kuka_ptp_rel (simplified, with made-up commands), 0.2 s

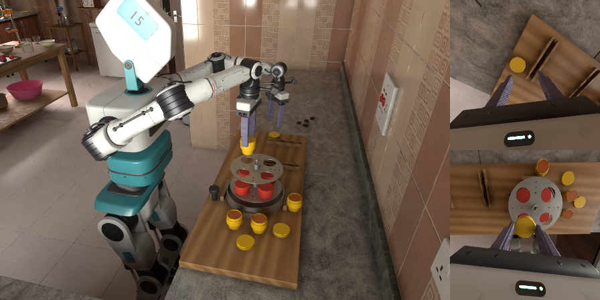R joints 122 3 -104 67 -56 93 -110, 473 16 256, -1 0 -100, -15 -99 0, 57. L joints 110 56 -113 69 -77 89 -130, 527 450 125, -1 -1 -100, 63 -77 0, 69. Torso joints 384. Base. Camera 652 -1007 832, -22 83 -51, 97 24 -1

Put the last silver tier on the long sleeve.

R: PTP_REL {A1 -1.19, A2 -0.40, A3 -0.41, A4 1.29, A5 -0.81, A6 -1.75, A7 1.17}
R: GRIP(47.1)
L: PTP_REL {A1 -1.65, A2 1.01, A3 -0.08, A4 -2.79, A5 -0.56, A6 -1.30, A7 -2.42}
